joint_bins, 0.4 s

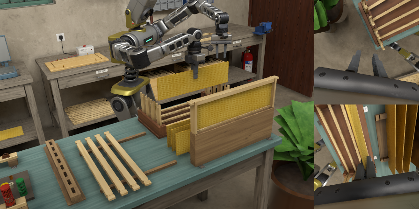R joints 94 41 -79 95 -87 104 0, 464 -187 278, 0 -1 -100, 82 -58 1, 3. L joints 125 18 -126 76 -51 79 148, 512 118 302, 0 0 -100, -97 -26 0, 30. Torso joints 447. Base. Camera 965 -1546 801, -43 80 -42, 89 44 -6

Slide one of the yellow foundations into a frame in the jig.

122 128 126 136 124 121 133 0 128 128 128 128 128 128 128 70 128 128 128 128
